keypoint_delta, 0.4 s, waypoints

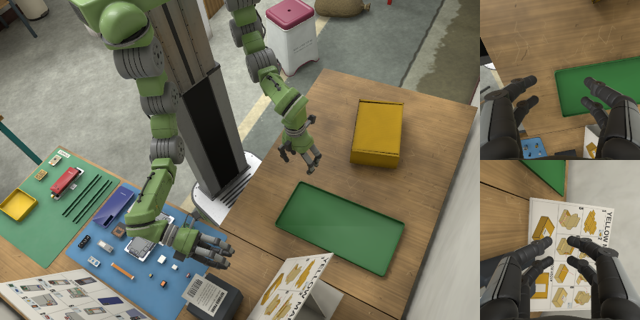R -208 962 370, 86 41 -30, 38 -91 -14, 22, tips 18 -19 147, 18 19 146, -18 19 146, -18 -19 147. L 23 992 688, 6 100 -5, 74 -7 -67, 72, tips 18 44 147, 18 -44 147, -18 -44 147, -18 44 147. Base. Camera 1128, -14 80 58, 98 17 0

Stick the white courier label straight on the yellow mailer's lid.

R501500501498504500502495498t500499500i500500500m500500500r500499500 L501500500503500498496501504t500500500i500500500m500500500r500500500 B483481400
